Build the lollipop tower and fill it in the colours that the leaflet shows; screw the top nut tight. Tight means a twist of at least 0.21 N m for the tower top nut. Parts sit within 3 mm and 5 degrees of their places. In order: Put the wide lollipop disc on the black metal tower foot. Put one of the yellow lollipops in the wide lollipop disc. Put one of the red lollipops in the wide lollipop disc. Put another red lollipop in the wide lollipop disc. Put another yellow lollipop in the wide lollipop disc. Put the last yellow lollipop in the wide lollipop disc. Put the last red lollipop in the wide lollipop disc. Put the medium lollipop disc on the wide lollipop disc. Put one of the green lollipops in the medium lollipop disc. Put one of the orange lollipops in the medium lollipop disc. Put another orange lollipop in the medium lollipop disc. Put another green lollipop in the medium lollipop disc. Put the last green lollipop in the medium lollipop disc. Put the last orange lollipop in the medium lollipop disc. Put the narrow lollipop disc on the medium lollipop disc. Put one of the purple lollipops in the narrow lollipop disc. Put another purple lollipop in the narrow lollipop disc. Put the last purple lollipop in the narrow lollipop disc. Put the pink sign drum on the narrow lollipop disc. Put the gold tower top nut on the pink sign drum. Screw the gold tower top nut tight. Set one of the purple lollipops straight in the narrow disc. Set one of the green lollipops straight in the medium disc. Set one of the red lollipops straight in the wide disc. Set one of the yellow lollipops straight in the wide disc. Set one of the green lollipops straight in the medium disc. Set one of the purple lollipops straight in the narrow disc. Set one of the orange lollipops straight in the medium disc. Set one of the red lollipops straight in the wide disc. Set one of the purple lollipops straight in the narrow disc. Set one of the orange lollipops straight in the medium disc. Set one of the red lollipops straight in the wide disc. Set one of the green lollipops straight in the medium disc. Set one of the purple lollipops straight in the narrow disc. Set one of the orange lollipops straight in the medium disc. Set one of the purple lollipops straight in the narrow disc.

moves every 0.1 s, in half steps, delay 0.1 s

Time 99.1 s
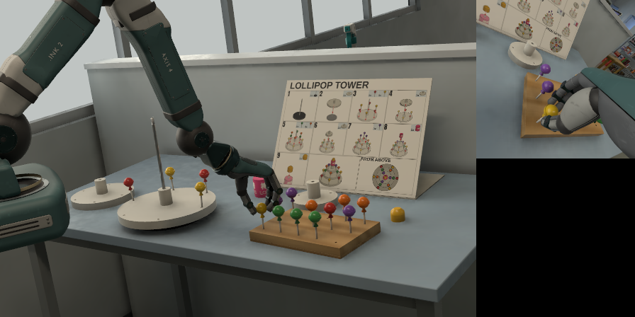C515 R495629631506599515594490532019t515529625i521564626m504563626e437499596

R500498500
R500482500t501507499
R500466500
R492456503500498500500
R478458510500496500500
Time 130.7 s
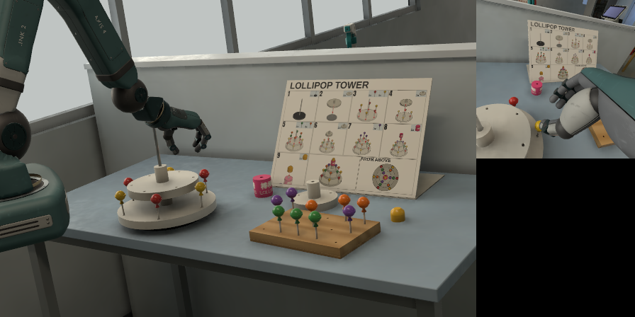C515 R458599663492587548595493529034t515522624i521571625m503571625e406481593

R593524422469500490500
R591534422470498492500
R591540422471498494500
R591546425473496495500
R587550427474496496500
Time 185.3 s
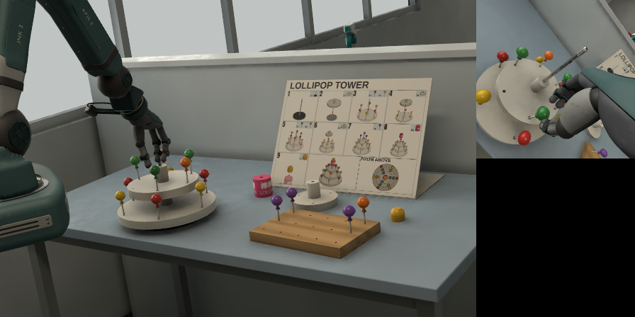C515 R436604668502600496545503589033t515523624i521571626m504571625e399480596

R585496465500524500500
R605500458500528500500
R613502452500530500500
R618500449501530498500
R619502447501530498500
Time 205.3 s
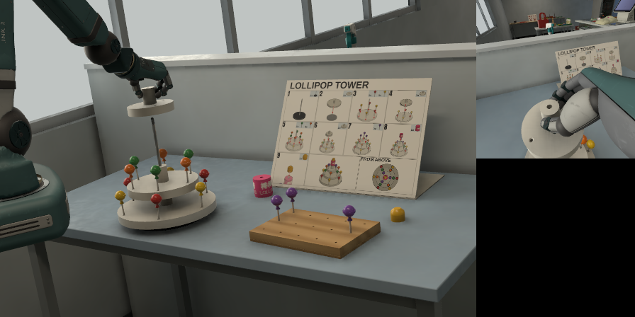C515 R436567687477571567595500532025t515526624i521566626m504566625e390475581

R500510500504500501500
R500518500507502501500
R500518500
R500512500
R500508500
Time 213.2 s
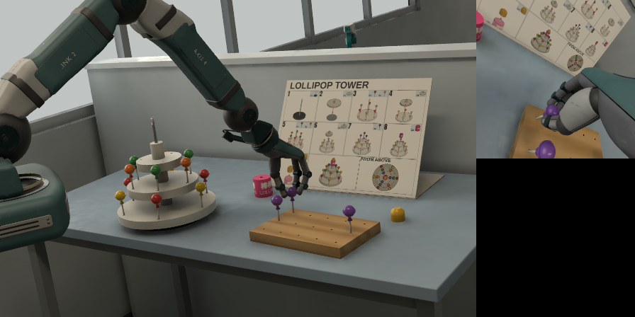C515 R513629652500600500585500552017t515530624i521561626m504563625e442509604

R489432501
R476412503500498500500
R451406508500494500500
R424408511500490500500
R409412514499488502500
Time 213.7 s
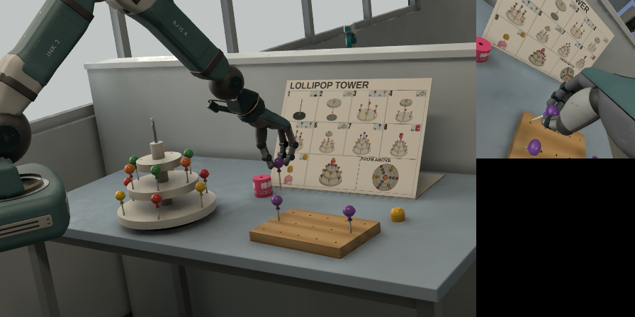C515 R505609653501600501584499555017t515530624i522561625m504563625e432497600

R405414516499486502500
R402416516499484502500t502507498
R401416517499484502500
R398420523499482502500
R395428531499480502500
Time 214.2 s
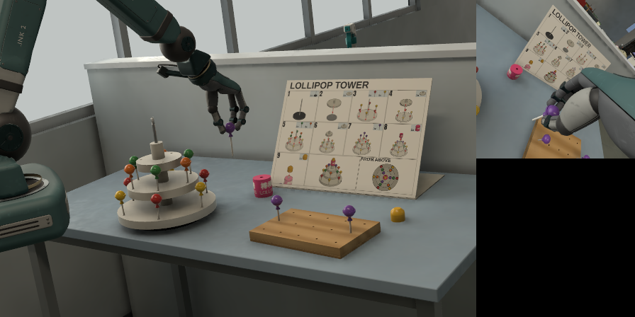C515 R480586657501600500575499566017t516530624i522561625m504563625e409481590

R393440542499478502500
R389450552500474503500
R387464564500472503500
R386478571502470501500
R387488579502470501500
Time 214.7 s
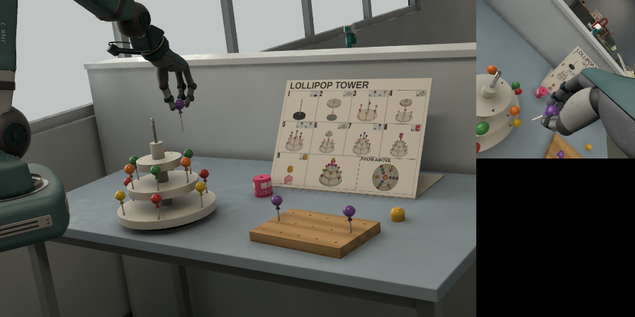C515 R452572669501600500558500581017t516530624i522561625m504563625e394476582

R390498582500470503500
R399516577499474502500
R413534568502478501500
R436558547502484501500
R458574530502490501500
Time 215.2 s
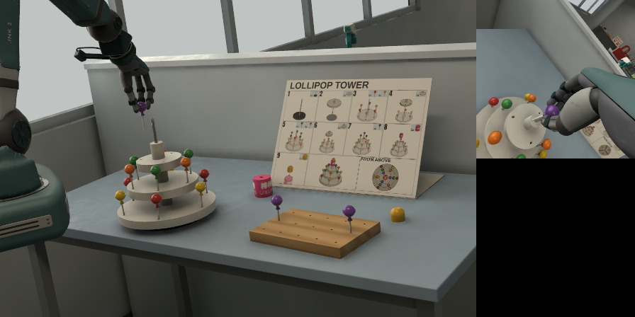C515 R428576687500600500538500593017t516530624i522561625m504563625e392477589

R476568516
R489548506
R494522500
R497506500
hold
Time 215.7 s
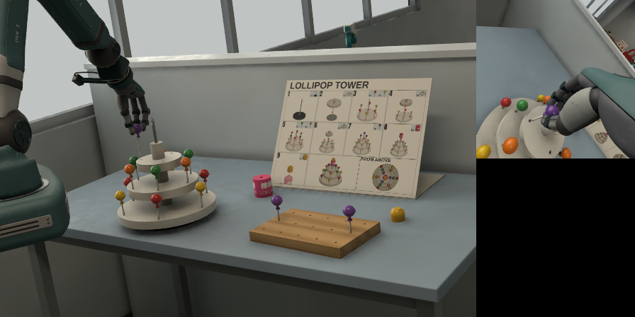C515 R424589690500600500535500594017t516530624i522561625m504563625e394480598

hold
R499504502497494497500
R496506502494488495500
R496508505495488493500
R496506505497490495500
R497504503497494497500
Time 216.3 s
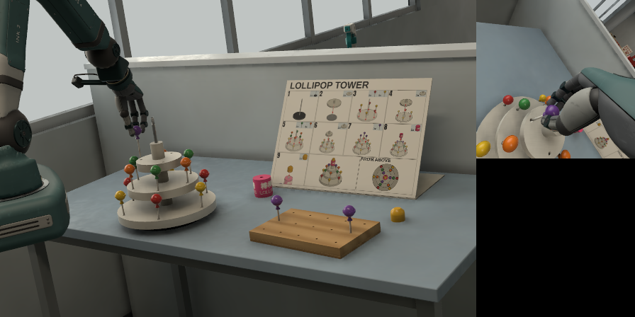C515 R424590691503600498529501596017t516530624i522561625m504563625e395481599

hold
hold
hold
R498504499
R498508499
R501512498
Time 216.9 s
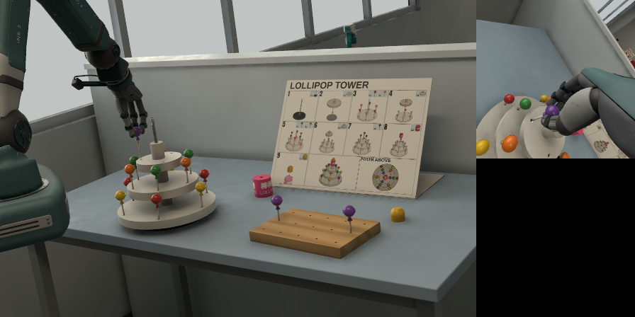C515 R423591691504600496526502596017t516530624i522561625m504563625e395481600

R501514498
R500514500
R499512502
R499508502
R499504502
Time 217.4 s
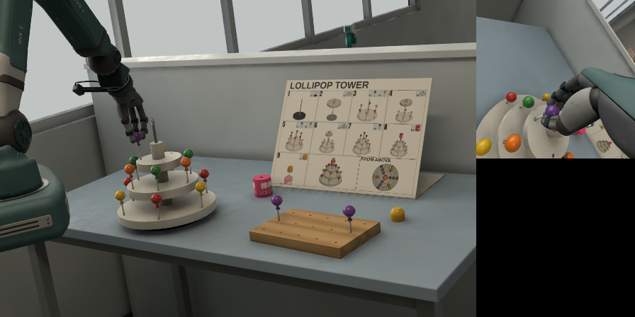C515 R423594691504600496526503596017t516530624i522561625m504563625e395482602

hold
R500502500
hold
R500502500
R500502500
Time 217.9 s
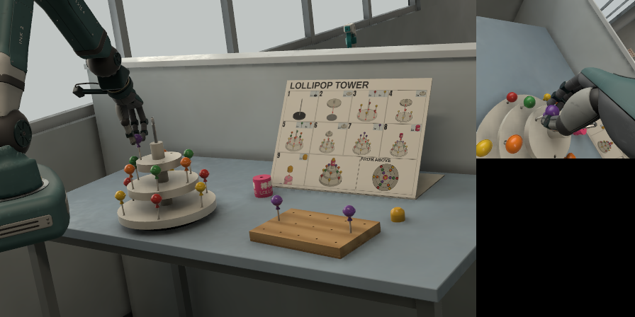C515 R423595691504600496526502596017t516530624i522561625m504563625e396482603

hold
hold
hold
R500498503502502501500
R502498507503506503500
R505500512503506503500
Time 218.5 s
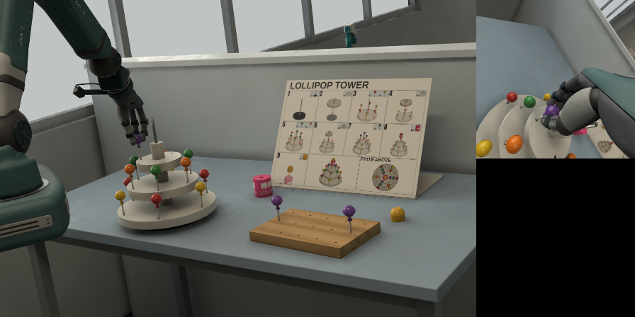C515 R423596692504600497527502596017t516530624i522561625m504563625e396483603

R507500516
R507500516
R505500512
R503502505
R502500501503500500500
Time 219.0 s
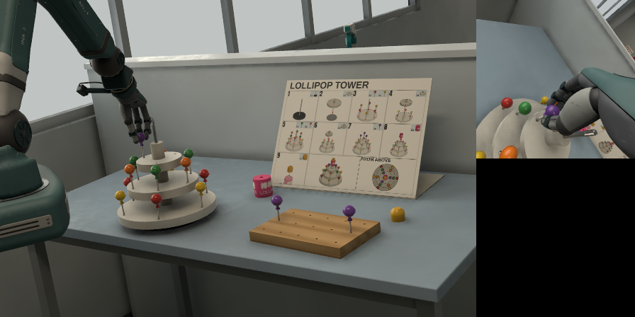C515 R425596695503600498529501596017t516530624i522561625m504563625e397484606

hold
hold
R502500501500504503500
R504500501502508507500
R504500501502508504500
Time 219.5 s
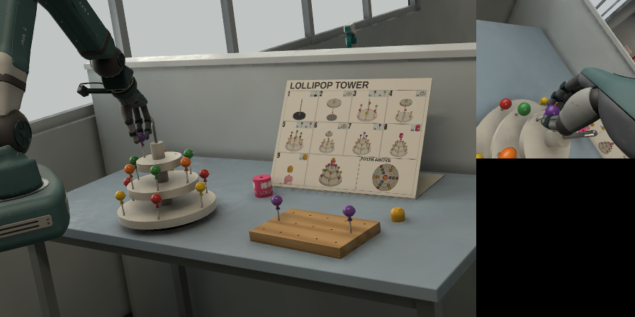C515 R425596696502600499531501595017t516530624i522561625m504563625e397484606

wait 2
Rt501506499i499496499
Rt500502500i500499500m500499500
Rt500499500i500501500m500501500
Rt500497500i500503500m500504500
Rt500495500i500505500m500506500
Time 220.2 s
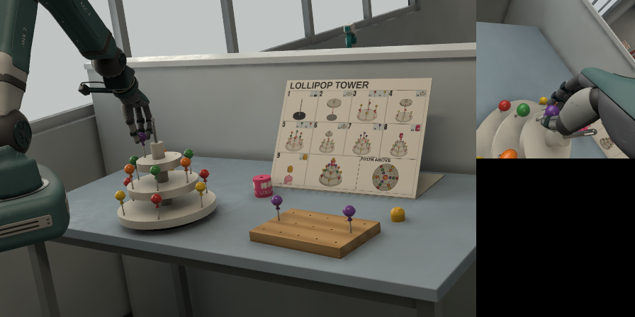C515 R426596696500600500534500594018t516529624i522562626m504563625e397484606

Rt500493500i500510500m500507500
Rt500496500i500508500
Ri500505500
R500496500
R500484500
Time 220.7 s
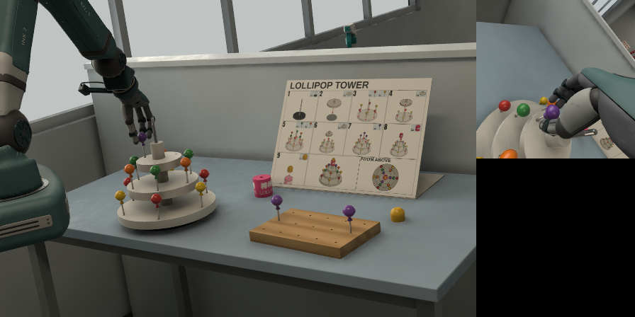C515 R426596696500600500534500594033t515523624i522571626m504571625e397484606

R501466498
R505440497500502500500
R513424490499504502500
R532428478497508500500
R553442463497512500500
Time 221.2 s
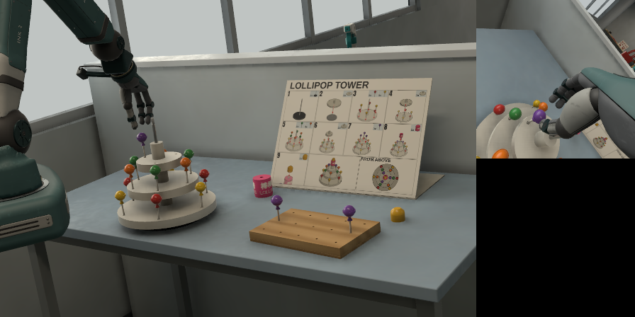C515 R427584695500600499535501594033t515523624i522571626m504571625e395481599

R577466450496520502500
R595486439495524503500
R603500433493526502500
R604508431495526503500
R605520430495528503500
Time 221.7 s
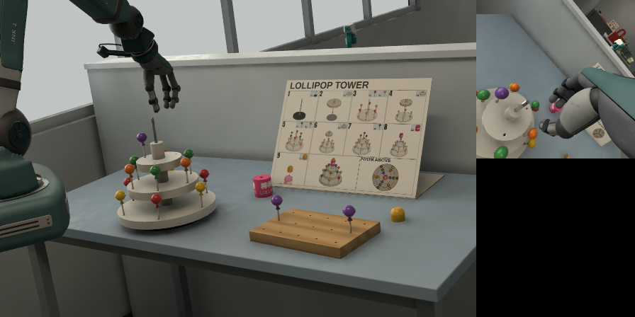C515 R446576681497600496551505586033t515523624i522571626m504571625e397478591

R605530430495526503500
R603542433495524503500
R600554433495524503500
R594566436495522503500
R590574438496520502500
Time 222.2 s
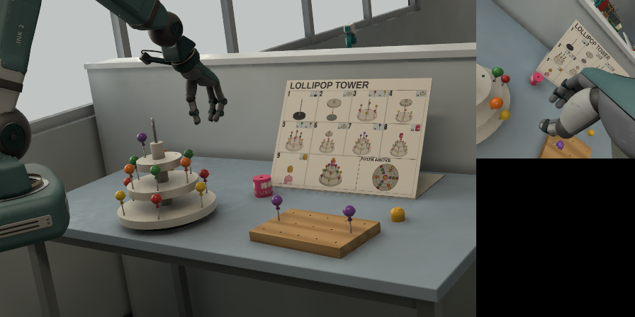C515 R472585664492599493570511570033t515523624i522571626m504571625e407481592

R586578440497520503500
R582578441497520503500
R584580443497518503500
R579578444497518503500
R567574452499514502500
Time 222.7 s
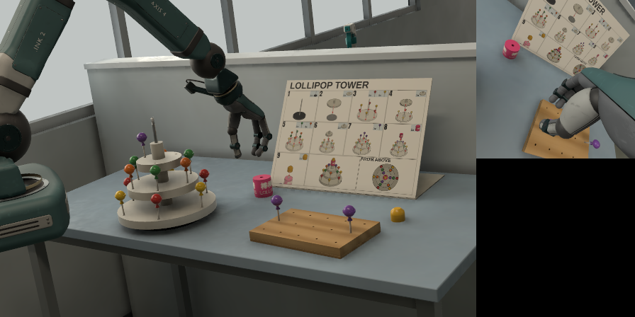C515 R493605649487599491581516556033t515523624i522571626m504571625e424490597

R550570464500510500500
R530570478
R512570489500502500500
R503558497
R500542497
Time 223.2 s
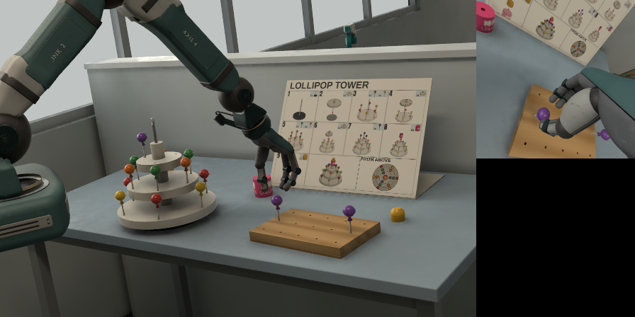C515 R504623641484598491586518548033t515523624i522571626m504571625e438502599

R500520497
hold
hold
Rt500505500i500494499m500496500
Ri500494499
Ri500494500m500496500
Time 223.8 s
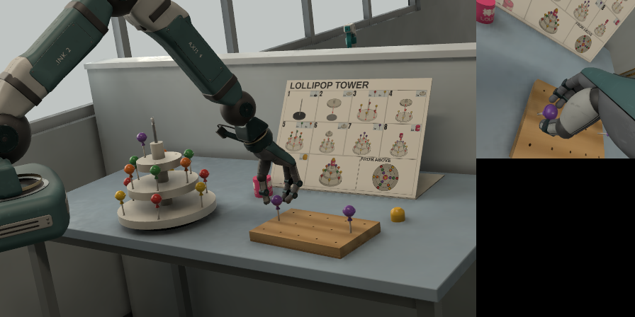C515 R504629641485598491586517548032t516523624i522570626m504570625e440505601

Rt500504500i500496500m500496500
Ri500497500m500496500
Rt499503500i500495500m500496500
Rt499501500m500496500
Rt500499500i500501500m500496500
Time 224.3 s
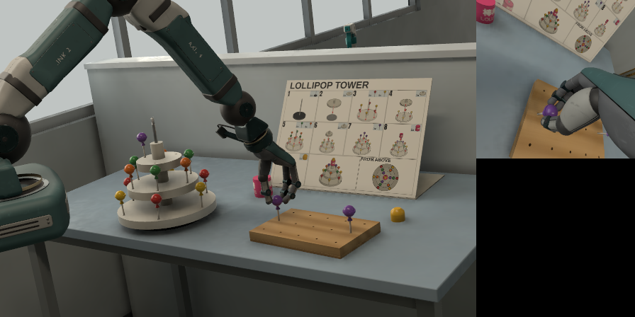C515 R504629641485598491586517548020t515529624i522563625m504564625e440505601

Rm500496500
Rt500504499i499497499m500501500
Rt500509498i499494499m500500499
Rt500507499i500495500m500501500
R500498500t500504499
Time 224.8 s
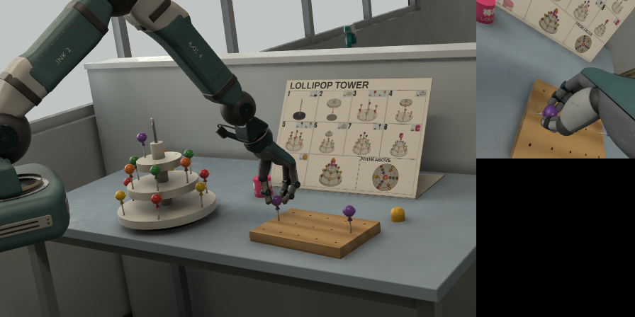C515 R504629641485598491586517548018t515529624i521562625m504562625e440505601

R500484500t501504499i500496499m500499499
R499464502t501505499m500498499
R492438506500498500500
R481424516500494500500
R459428536500488500500
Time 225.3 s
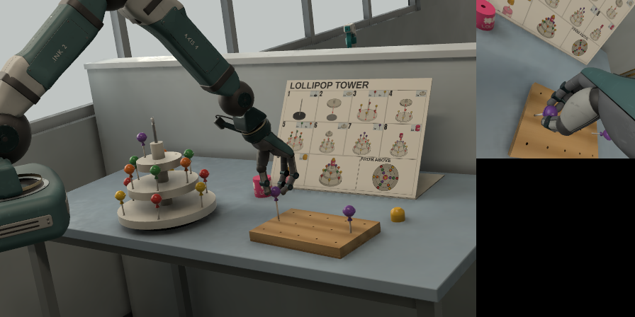C515 R504621642485598491585517549018t515529624i521561626m504562625e437500599

R436440556500484500500t500506499
R422448570500480500500t500507499i499496499
R415450577499478502500t501508498i499495498
R410450581499476502500m500498499
R408452582500476500500
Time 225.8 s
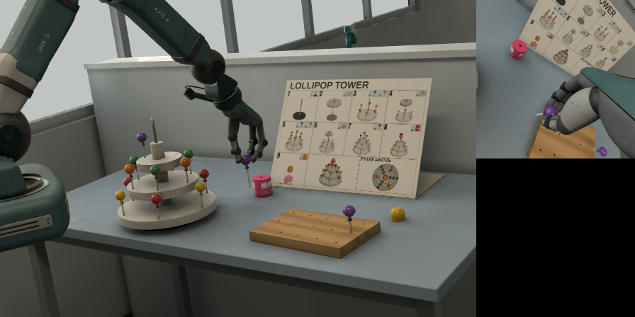C515 R487605656487599489577517562017t515529625i521561626m504562625e423490600

R407452584500476500500
R407452584499476502500
R407452584500474500500
R408450582500476500500
R414456576502478501500
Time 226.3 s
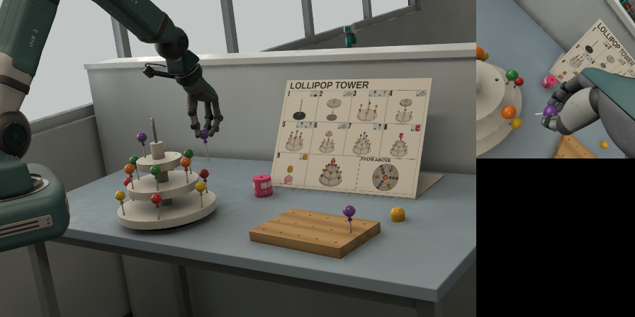C515 R464592677490599486560517578017t515530624i521561625m504562625e410486602

R424462567502482501500
R441480550500486500500
R460500534500490500500
R479518519
R491526508
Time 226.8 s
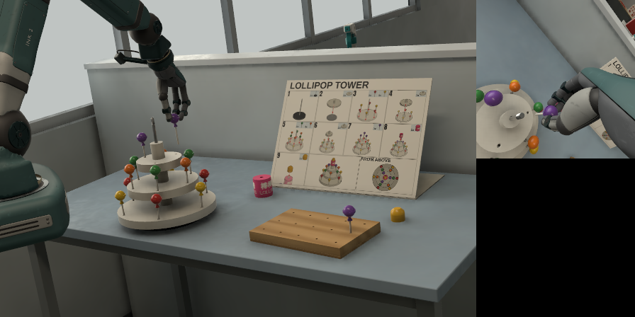C515 R448585692492598485547517586017t515530624i521561625m504562625e404486606

R496520502
hold
R500500500500500500500
hold
R500500500
R497502503496494499500t500507498i500494499
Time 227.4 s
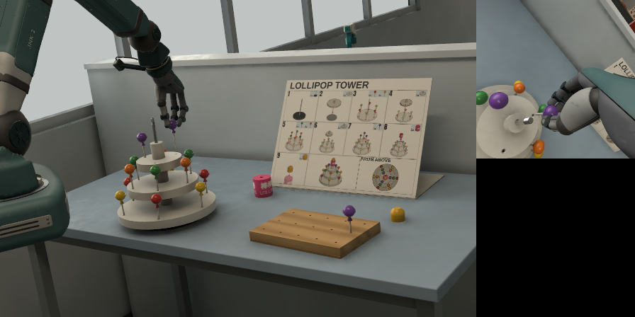C515 R446589693492598485547517587017t515530624i521561625m504562625e405487608

R495502506490486499500
R496502507489484498500
R496504507490484499500
hold
hold
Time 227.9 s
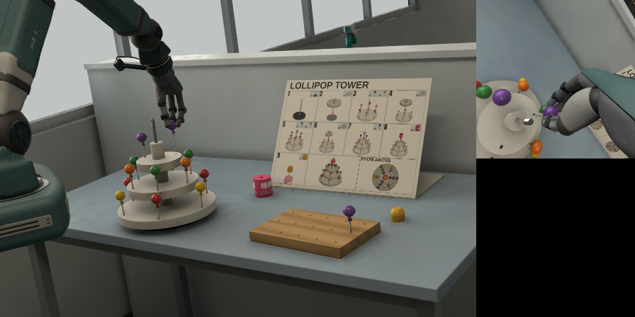C515 R446589694495597477537524590017t514529624i521561626m504562625e405489611

R498500499500500500500
hold
hold
R501502498502504501500
R501502498504508501500
R501502498504506501500
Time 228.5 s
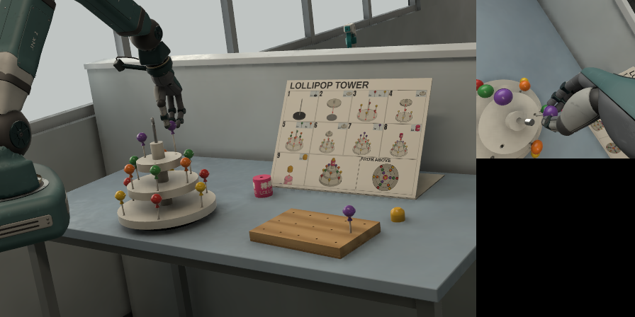C515 R446590694494597477538524589017t514529624i521561626m504562625e405489611

hold
hold
hold
R502498501502502501500
R502500501502504501500
R502504501
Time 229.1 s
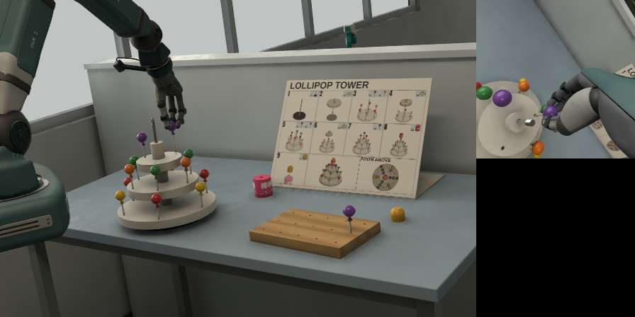C515 R446590694494597478540522589017t514529624i521561626m504562625e405489610

R500510500
R500512500
R500514500
R500514500
R500512500
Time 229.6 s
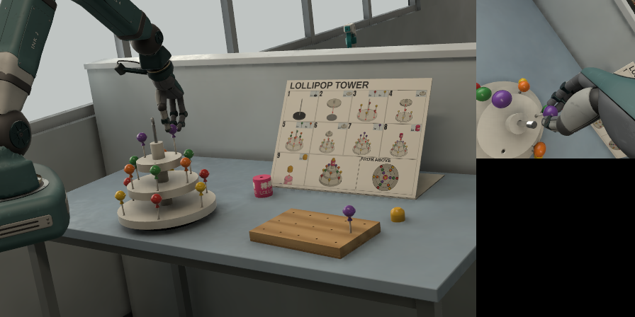C515 R446592695493597479541522588017t514529624i521561626m504562625e406489612

R500508503
R500504503
R500502503i500494498m500499500
R502502501
R502502501
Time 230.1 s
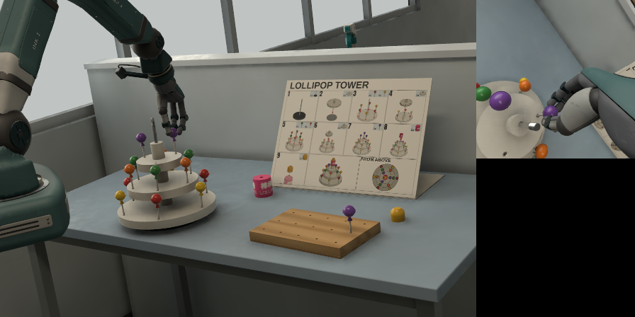C515 R446594695493597479541522588017t514529624i521561626m504562625e406490613

R500502500
hold
hold
hold
hold
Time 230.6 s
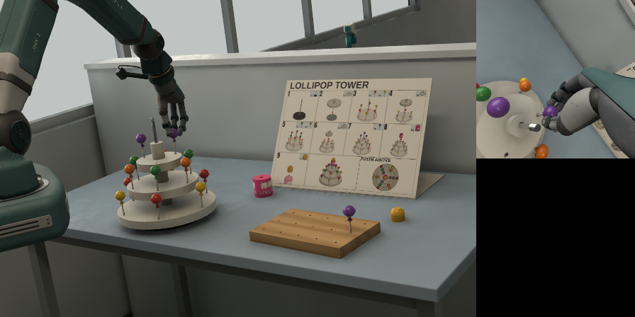C515 R446595695493597479541522588017t514529624i522561625m504562625e407490613

R499500502500494497500
R497500500500486494500
R496500502501484493500
R496500502501486493500t502508499
hold
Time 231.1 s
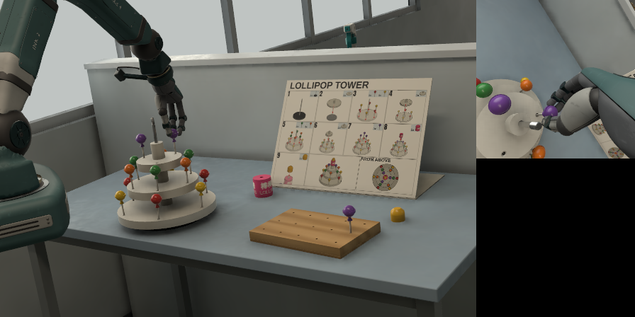C515 R446595696498598478535521591017t514529624i522561625m504562625e406490613

hold
hold
R503500497
hold
R504500495
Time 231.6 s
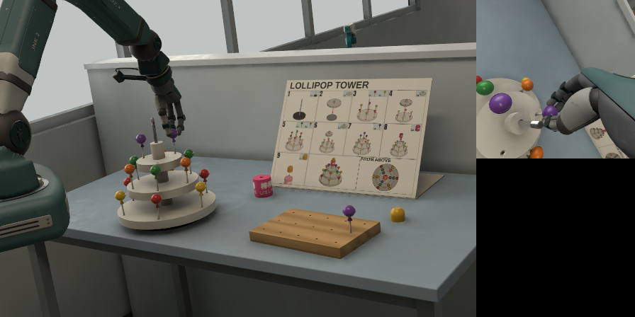C515 R446595696500598478532520593017t514529625i522561625m504562625e406490613

R504500495501502498500
R502500494
R502502494
hold
R501500498
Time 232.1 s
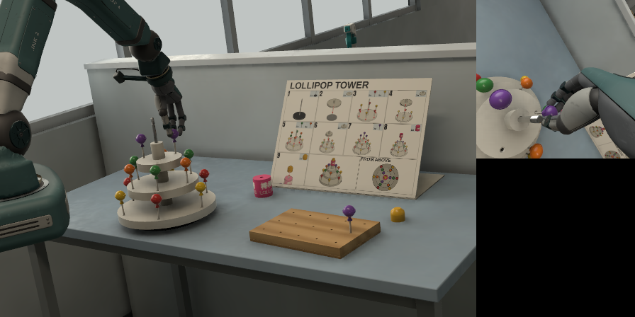C515 R446595694501598479533519592017t515529625i522560625m504562625e406489612

hold
hold
R500502500500496497500
R500502500498492496500
R500500500498490496500
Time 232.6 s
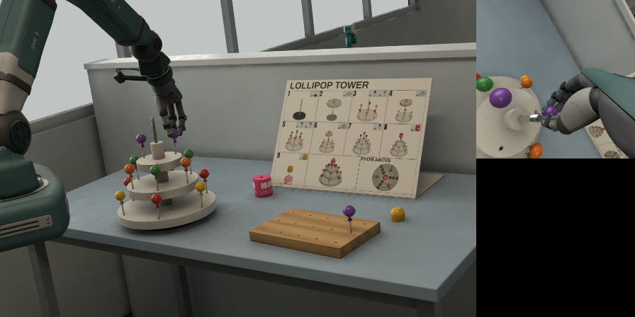C515 R446595694501598479532519593017t515529625i522560625m504562625e406489612

R500500500498492496500
hold
hold
Rt502506499i499496499m500499500
Rt501502500i500499500
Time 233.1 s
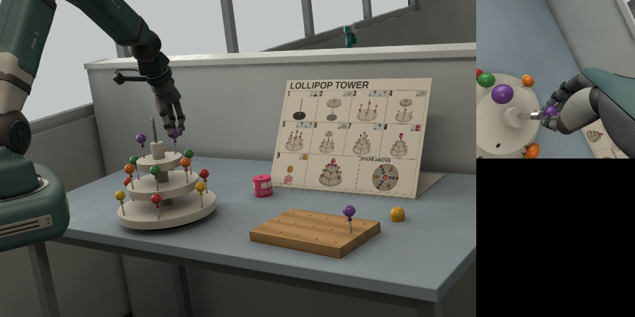C515 R446595694505598478527520594017t515529625i522560625m504562625e406489612

Rt500499500i500501500m500501500
Rt500497500i500503500m500504500
Rt500495500i500505500m500506500
Rt500492499i500511500m500508500
Rt500495499i500508500
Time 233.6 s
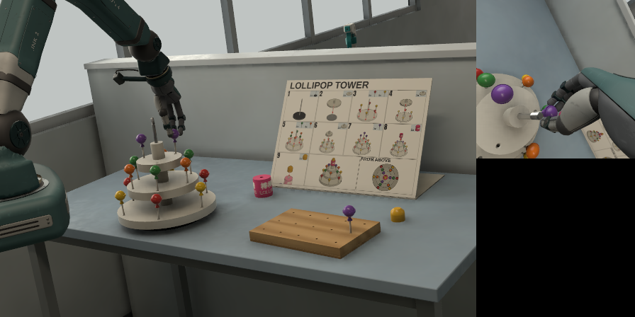C515 R446595694505597478527520594023t515526625i521563626m504565625e406489612

Rt500498500
R500500500t500501500
hold
R500498500
R500482500
R501466498
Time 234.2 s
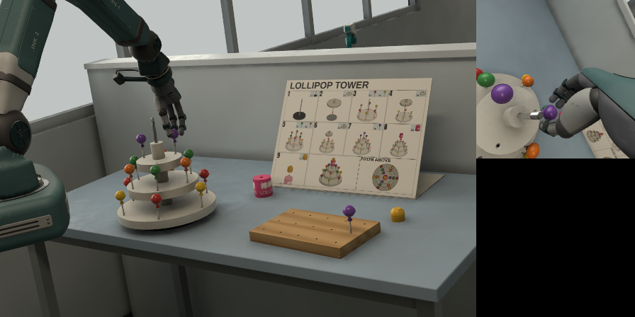C515 R446595694505597478527520594034t515522624i521571626m504571625e406489612

R508460491500504500500
R521462481500512503500
R544476464500524506500
R565492445503536508500
R585500428504546511500
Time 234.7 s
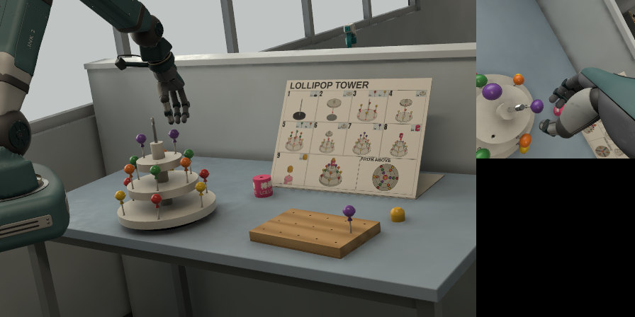C515 R451586690501598479535520591034t515522624i521571626m504571625e405486607

R597500417502552513500
R603500411505556512500
R605504408505558512500
R605508406506558511500
R604514407506556511500
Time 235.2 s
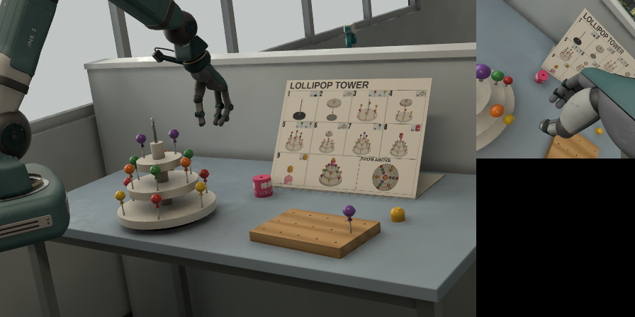C515 R474587669481597488572522565034t515522624i521571626m504571625e413485599

R604522407506556511500
R601530407508554509500
R599538409506552508500
R597544409506552508500
R595552411508550507500
